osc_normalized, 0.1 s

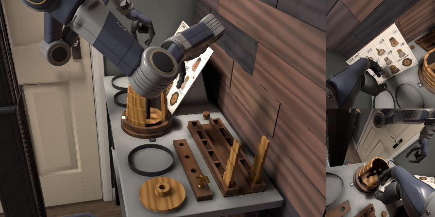R 432 -26 207, 1 3 -100, -58 81 2, 24, tips 15 28 124, 24 66 126, 6 67 125, -10 40 66, -21 39 60. L 379 272 251, 0 0 -100, -100 -9 0, 24, tips 15 -27 125, 24 -66 126, 6 -66 125, -10 -40 66, -22 -39 60. Base. Camera 149 -1027 703, 21 84 -50, 97 -23 3

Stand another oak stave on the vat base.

[0.016, -0.058, -0.001, -0.002, 0.004, -0.114, 0.51, 0.000, 0.000, 0.000, 0.000, 0.000, 0.000, 0.000, 0.000, 0.000, 0.000, 0.000, 0.000, 0.000, 0.000, 0.000, 0.000, 0.000, 0.000, 0.000, 0.000, 0.000, 0.49, 0.000, 0.000, 0.000, 0.000, 0.000, 0.000, 0.000, 0.000, 0.000, 0.000, 0.000, 0.000, 0.000, 0.000, 0.000, 0.000, 0.000, 0.000]
